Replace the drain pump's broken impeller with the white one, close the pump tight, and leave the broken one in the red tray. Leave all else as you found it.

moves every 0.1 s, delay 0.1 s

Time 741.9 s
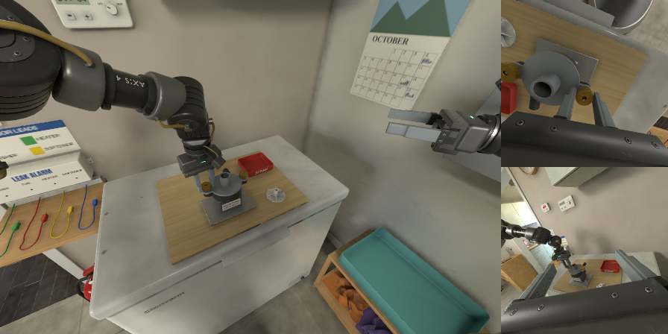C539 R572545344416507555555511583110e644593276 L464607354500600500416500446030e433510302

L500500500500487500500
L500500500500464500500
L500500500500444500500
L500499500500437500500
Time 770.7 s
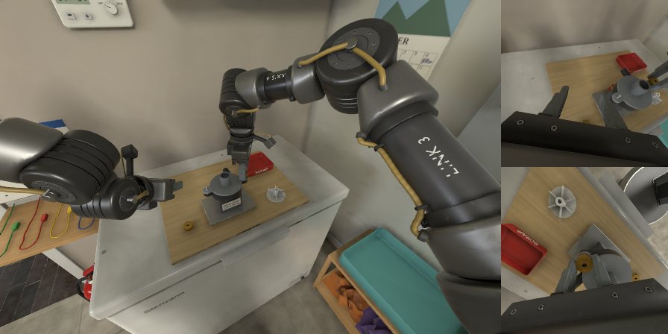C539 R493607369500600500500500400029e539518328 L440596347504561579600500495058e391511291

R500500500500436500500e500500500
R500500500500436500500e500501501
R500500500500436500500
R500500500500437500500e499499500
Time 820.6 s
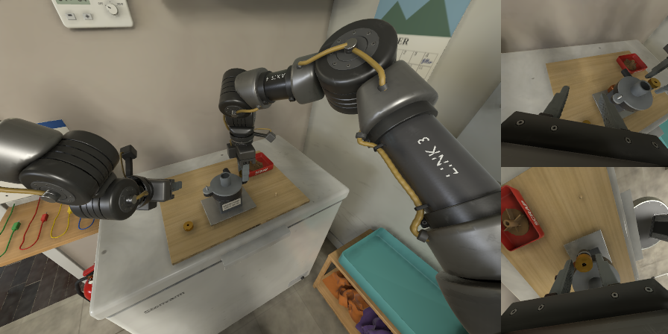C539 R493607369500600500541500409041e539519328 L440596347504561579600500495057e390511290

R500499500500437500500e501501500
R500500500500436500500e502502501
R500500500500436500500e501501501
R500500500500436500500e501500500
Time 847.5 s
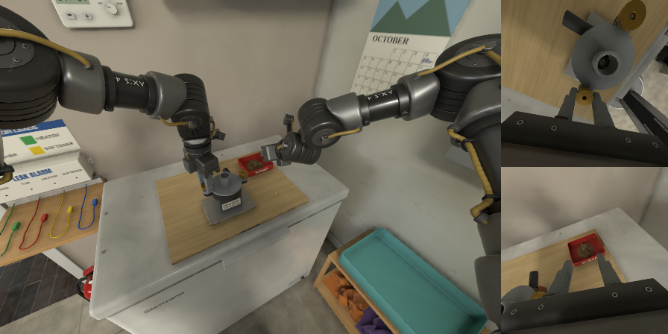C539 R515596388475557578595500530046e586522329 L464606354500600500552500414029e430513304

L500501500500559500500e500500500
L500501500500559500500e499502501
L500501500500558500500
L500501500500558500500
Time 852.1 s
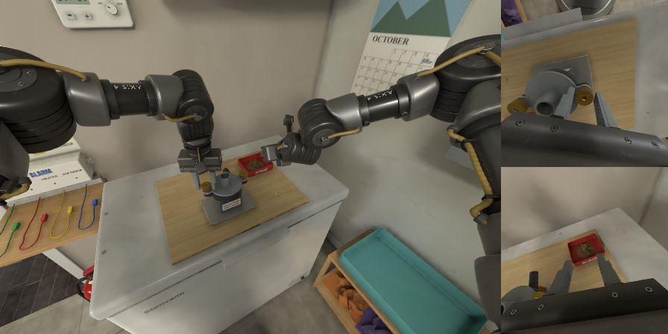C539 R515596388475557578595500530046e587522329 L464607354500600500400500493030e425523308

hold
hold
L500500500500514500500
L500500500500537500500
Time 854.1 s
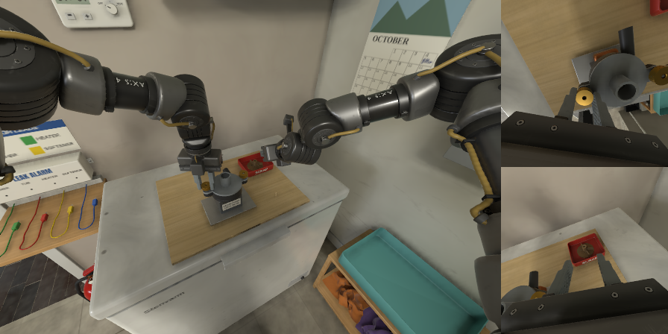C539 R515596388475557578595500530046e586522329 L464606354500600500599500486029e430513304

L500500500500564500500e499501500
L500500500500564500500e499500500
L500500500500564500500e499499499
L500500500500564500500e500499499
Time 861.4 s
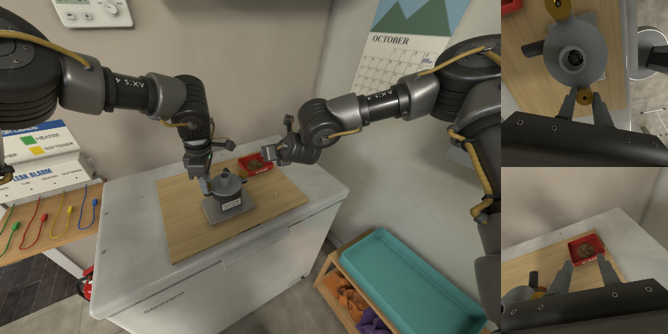C539 R515596388475557578595500530046e586522329 L464607354500600500480500402029e430513304

L500500500500561500500
L500500500500541500500e504495498
hold
hold
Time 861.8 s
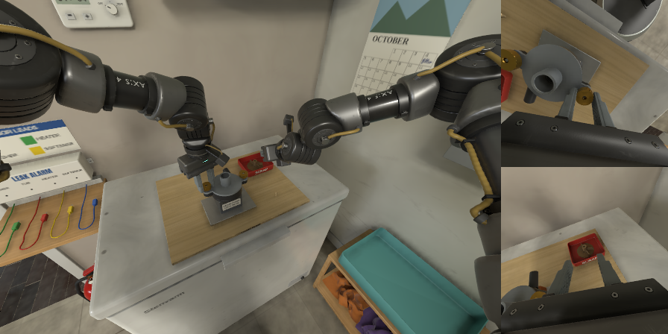C539 R515596388475557578595500530046e586522329 L464607354500600500424500435029e431511303

hold
hold
L500500499500500500513
hold
hold
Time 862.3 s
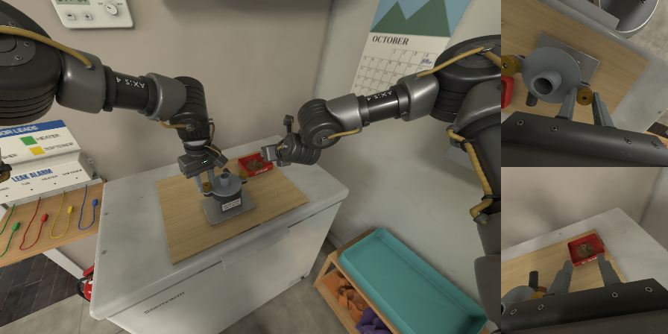C539 R515596388475557578595500530046e586522329 L464607354500600500422500437030e431512303

L500500500
L500500500500487500500
L500500500500464500500
L500500500500445500500
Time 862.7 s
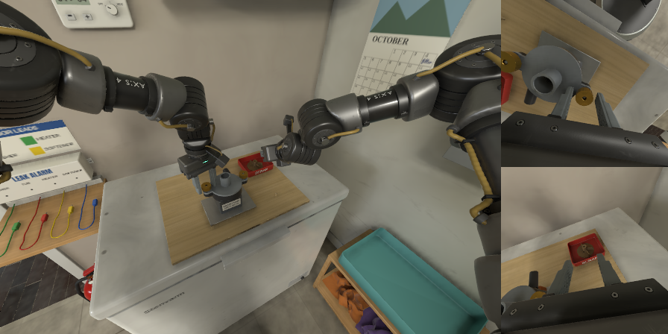C539 R515596388475557578595500530046e586522329 L464607354500600500430500428042e431512304

L499500500500437500500
L500500500500437500500
L500500500500436500500
L500500500500437500500
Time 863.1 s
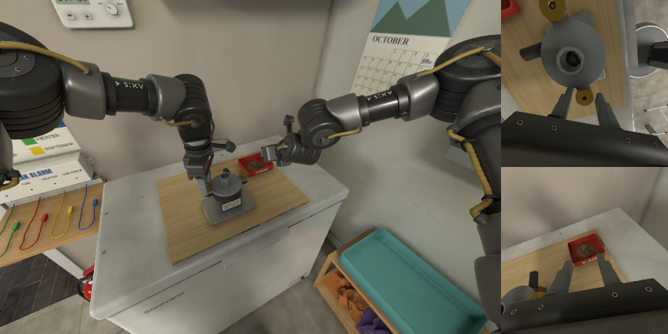C539 R515596388475557578595500530046e586522329 L464607354500600500507500400042e428517306

L500500500500436500500
L500500500500436500500e497507502
L500500500500437500500e499502500
L500499499500436500500e500500500
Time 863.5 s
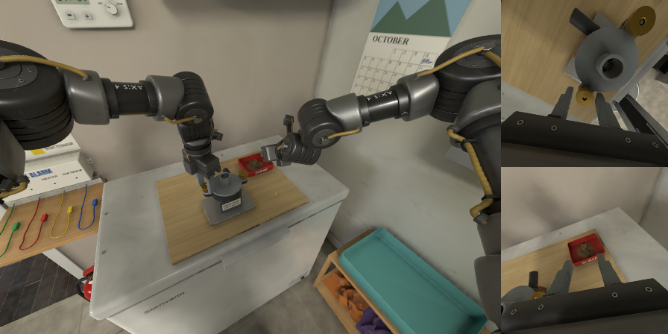C539 R515596388475557578595500530046e587522329 L464607354500600500581500442042e425522308

L500499499500437500500e499500500
L500500500500437500500e500502501
L500500500500436500500e500500500
L500500500500436500500e501499500
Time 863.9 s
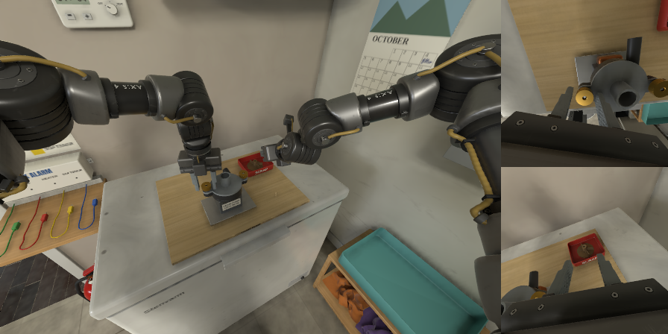C539 R515596388475557578595500530046e586522329 L464607354500600500594500535042e425522308

L500500500500436500500e501499500
L500500499500437500500e500500500
L500500500500436500500e501499500
L500500500500436500500e500501500
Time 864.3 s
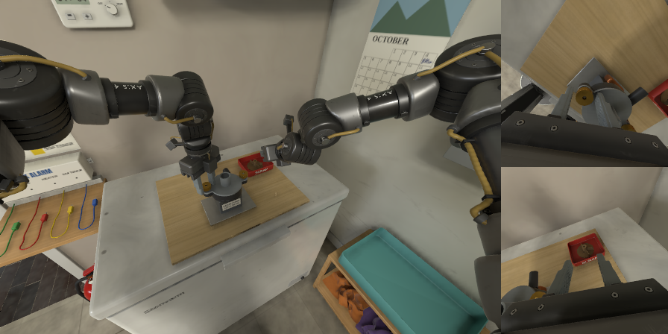C539 R515596388475557578595500530046e586522329 L464607354500600500543500590042e425522308

L500500500500436500500e500502501
L500500499500436500500e500500500
L500499500500436500500e500500500
L500500500500436500500e500500500
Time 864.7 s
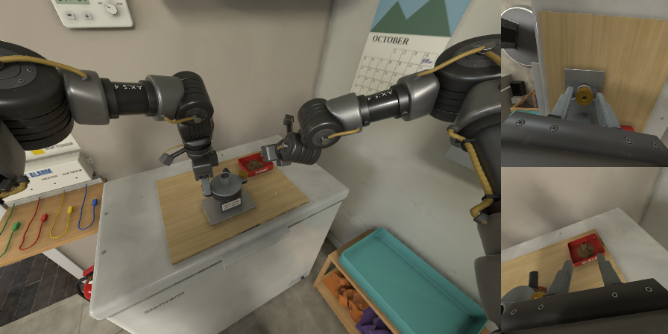C539 R515596388475557578595500530046e586522329 L464607354500600500449500586042e425522308

L500500500500436500500e501500500
L499500499500436500500e497502500
L500500499500437499500e498503501
L500500500500449499460
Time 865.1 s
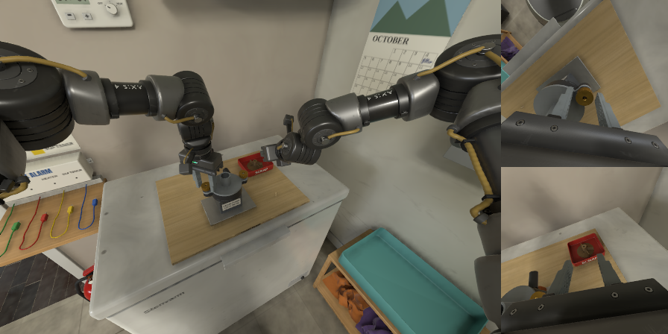C539 R515596388475557578595500530046e586522329 L464607354500600500404500527042e425522308

L500500500500473500500e501500500
L500500500500491500500
hold
hold
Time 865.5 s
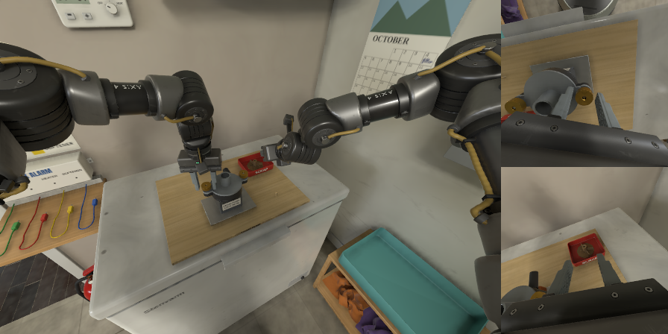C539 R515596388475557578595500530046e586522329 L464607354500600500400500492042e425522308

hold
hold
hold
hold
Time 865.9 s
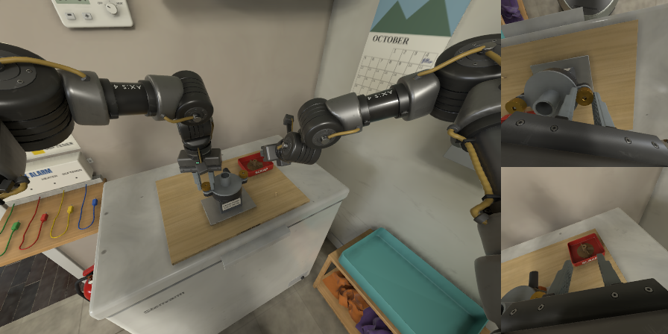C539 R515596388475557578595500530046e586522329 L464607354500600500400500492028e425522308

hold
L500499500500513500500
L500500500500536500500
L500500500500555500500
L500500500500563500500e507485494
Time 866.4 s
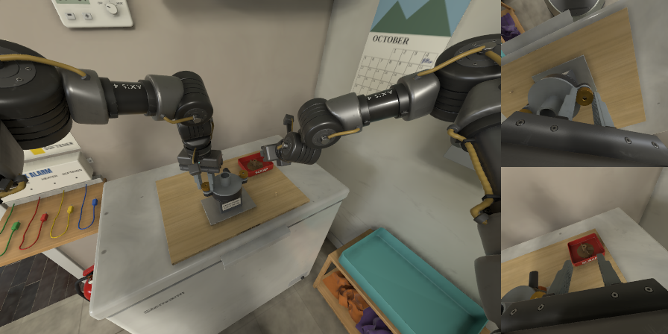C539 R515596388475557578595500530046e586522329 L464607354500600500403500522028e425522308

L500500500500564500500
L500500500500564500500
L500500500500563500500
L500500500500565500500
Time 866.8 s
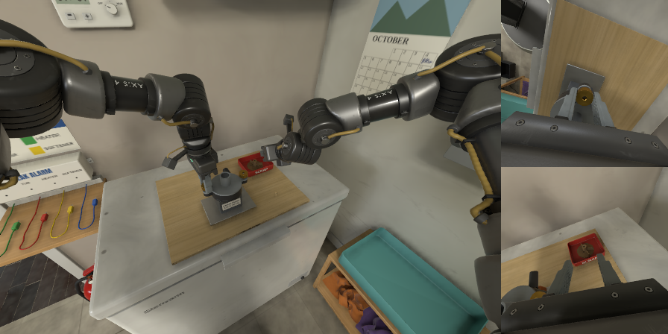C539 R515596388475557578595500530046e586522329 L464607354500600500454500589028e428516306

L500500500500565500500e503495498
L500500500500564500500e501498499
L500500500500564500500e500500500
L500500500500563500500e500500500
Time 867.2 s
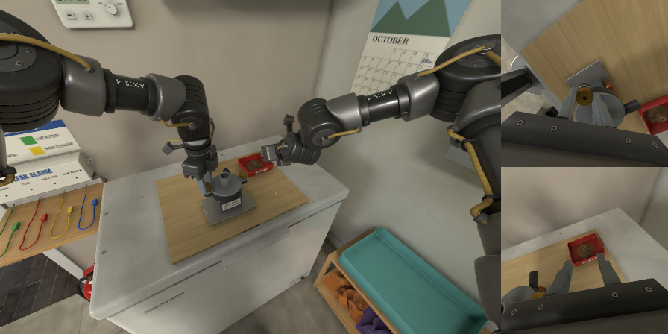C539 R515596388475557578595500530046e586522329 L464607354500600500539500592028e430514305

L500500500500564500500e499500500
L500500500500564500500e500499499
L500500500500565500500e500499499
L500500500500564500500e499499499
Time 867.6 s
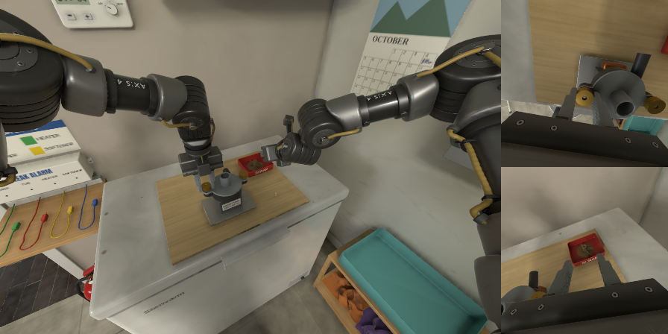C539 R515596388475557578595500530046e586522329 L464607354500600500596500529028e430514305

L500500500500563500500e499501500
L500500500500563500500e498501500
L500500500500564500500
L500500500500564500500e500498499
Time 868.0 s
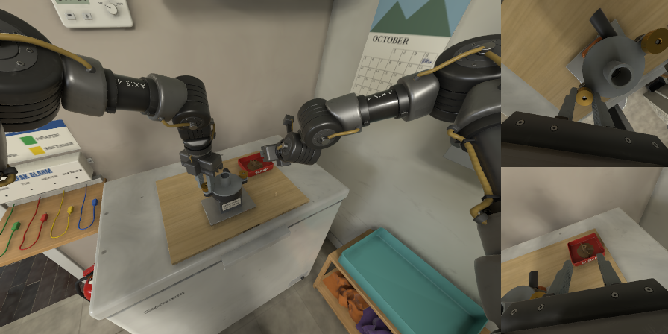C539 R515596388475557578595500530046e586522329 L464607354499600500584500446028e430514305

L500500500500564499500e498501500
L500500500500564499500e497502501
L500500500500564500500e500500500
L500500500500564500500e500500500
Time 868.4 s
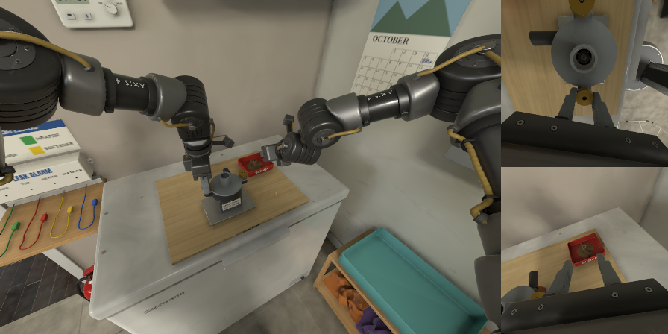C539 R515596388475557578595500530046e586522329 L464607354500600500512500401028e430513304

L500500500500564500500e499500500
L500500500500564500500
L500500500500551500500
L500500500500528500500
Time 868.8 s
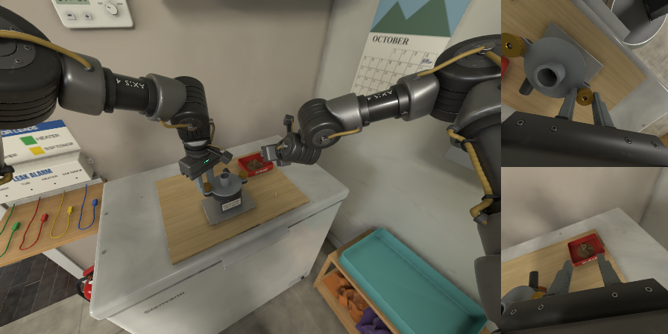C539 R515596388475557578595500530046e586522329 L464607354500600500433500426028e430513304

hold
hold
hold
L500499500500500500513
hold
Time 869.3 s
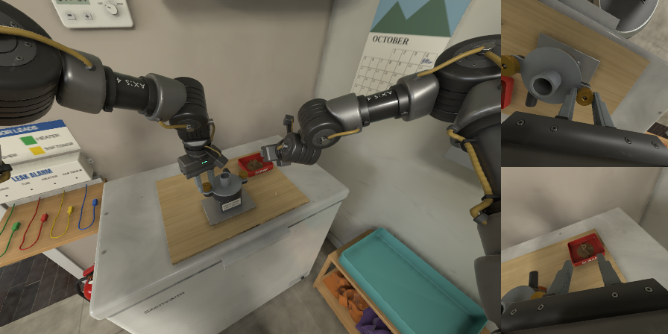C539 R515596388475557578595500530046e586522329 L464607354500600500423500437028e431512303

hold
hold
L500500499500496500500
L500500499500476500500
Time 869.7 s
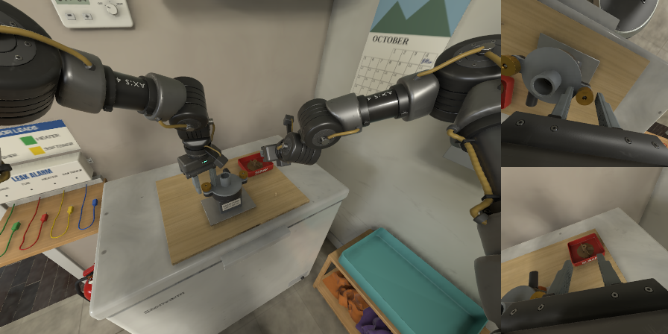C539 R515596388475557578595500530046e586522329 L464607354500600500423500437041e431512303

L500500500500453500500
L500500500500439500500
L500500500500437500500
L500500500500437500500
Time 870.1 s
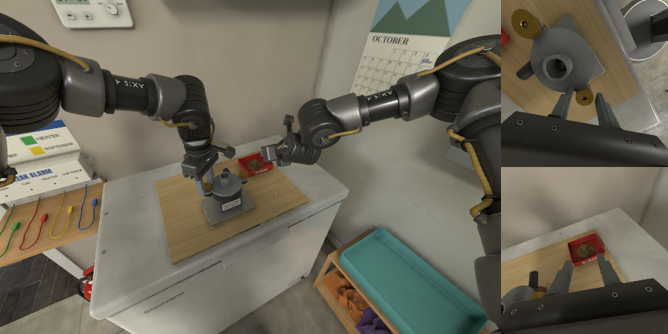C539 R515596388475557578595500530046e586522329 L464607354500600500475500403041e429515305

L499500500500437500500
L500500500500436500500
L500500499500436500500
L500500500500435500500e497508503
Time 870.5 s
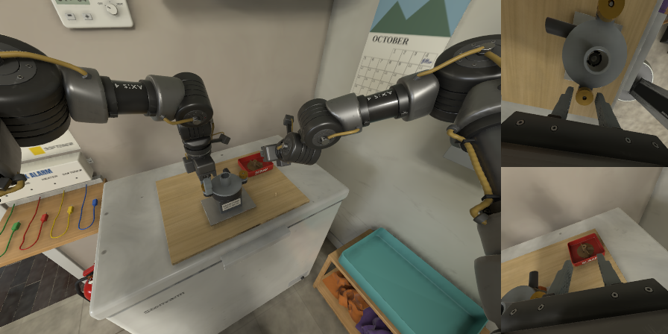C539 R515596388475557578595500530046e586522329 L464607354500600500558500418041e426520307

L500500500500436500500e500500500
L500500499500436500500e502497499
L500500499500437500500e501500500
L500500500500436500500e500500500
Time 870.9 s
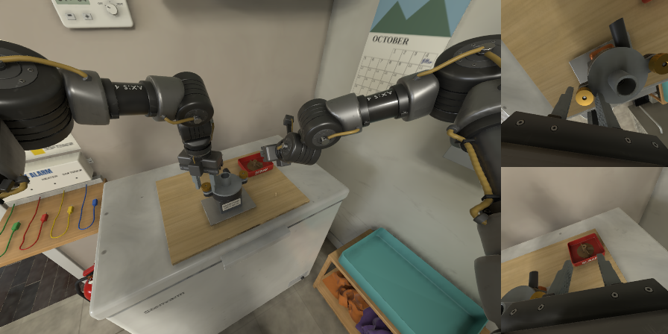C539 R515596388475557578595500530046e586522329 L464607354500600500600500492041e425522308

L500500500500436500500e500502501
L500500500500437500500e500501500
L500500500500436500500e500500500
L499500500500436500500e500498499
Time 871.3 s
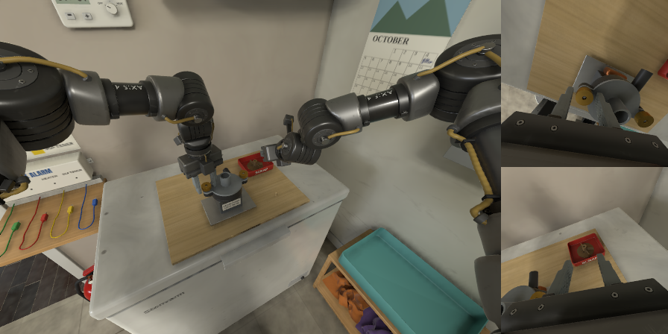C539 R515596388475557578595500530046e586522329 L464607354500600500570500571041e425522308

L500500500500436500500e500500500
L500500499500436500500e500500500
L500499500500436500500e499501500
L500500500500436500500e499501500
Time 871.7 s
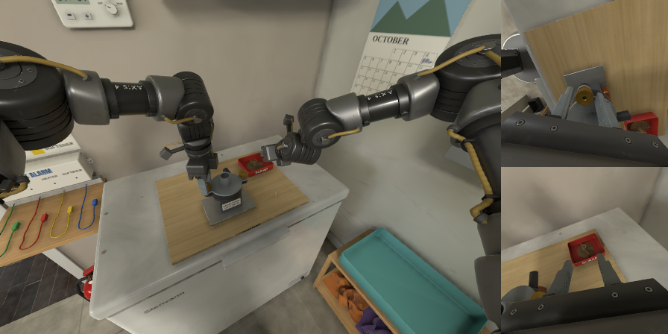C539 R515596388475557578595500530046e586522329 L464607354500600500490500600041e425522308

L500500500500436500500e500500500
L500500500500436500500e500500500
L500500499500437500500e499500500
L500500499500437500500
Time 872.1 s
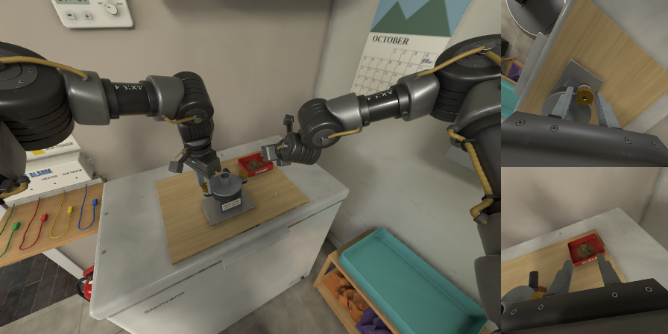C539 R515596388475557578595500530046e586522329 L464607354500600500417500556041e425522308

L500500500500440500460e500503501
L500500500500459499500
hold
hold
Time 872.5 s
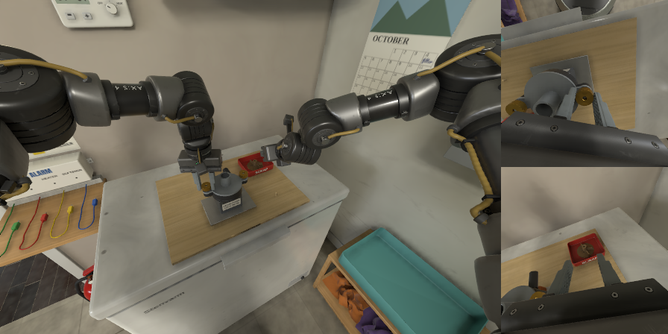C539 R515596388475557578595500530046e586522329 L464607354500600500400500493029e425523308

L500499500500504500500
L500499500500523500500e504492497
L500499500500545500500
L500499500500558500500
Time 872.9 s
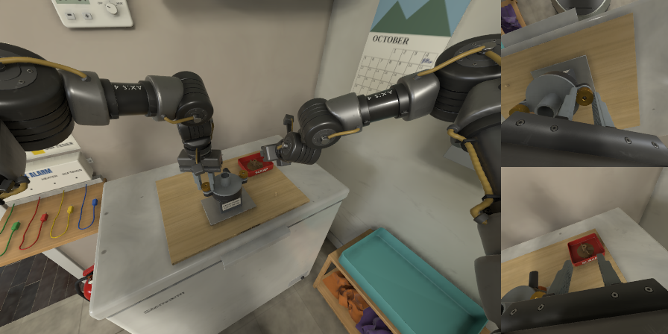C539 R515596388475557578595500530046e586522329 L464607354500600500402500521029e426521308

L500499500500561500500
L500499500500561500500e508485494
L500499500500561500500
L500499500500561500500
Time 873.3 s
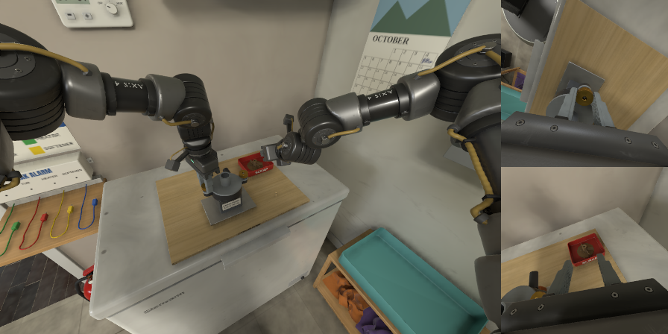C539 R515596388475557578595500530046e587522329 L464607354500600500442500581029e427517306

L500499500500561500500e505492496
L500499500500561500500e503495498
L500499500500561500500e502497499
L500499500500561500500e501499499
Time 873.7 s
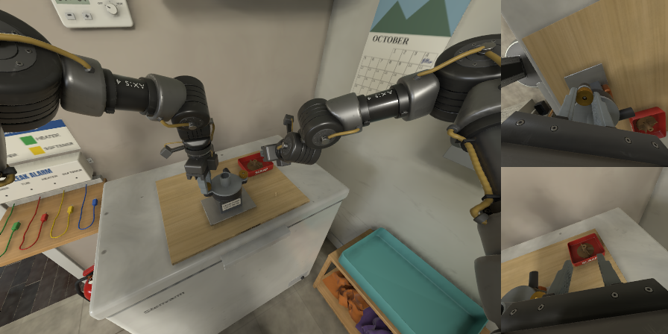C539 R515596388475557578595500530046e586522329 L464607354500600500521500598029e430514305

L500499500500561500500e500501500
L500499500501561500500e499500500
L500499500501562500500e500499500
L500499500500561500500e500499499
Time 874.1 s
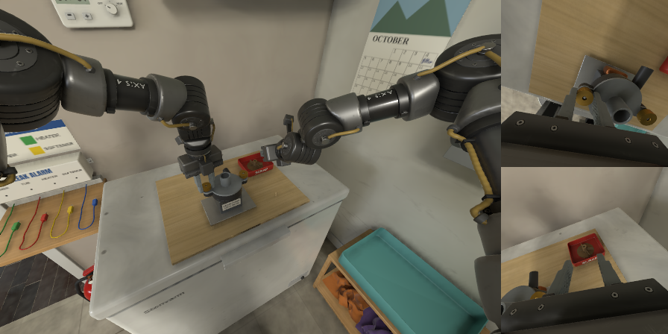C539 R515596388475557578595500530046e586522329 L464607354500600500587500550029e430514304

L500499500500561500500e500500500
L500499500500562500500e499500500
L500499500500562500500e500499500
L500499500500561500500e500499499
